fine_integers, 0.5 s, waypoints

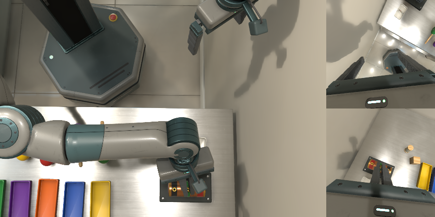R 824 -9 120, 47 -18 -87, -36 -93 0, 7. L 544 260 280, 0 0 -100, 0 -100 0, 128. Camera 717 -18 963, -14 10 -99, 57 82 0
82356,-876,11977,28957,-5369,7735,668,54381,25957,28002,31399,0,-4,12800

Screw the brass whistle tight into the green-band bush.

82423,-673,11861,26182,-11338,7034,0,54404,25955,27987,31403,-1,7,12800
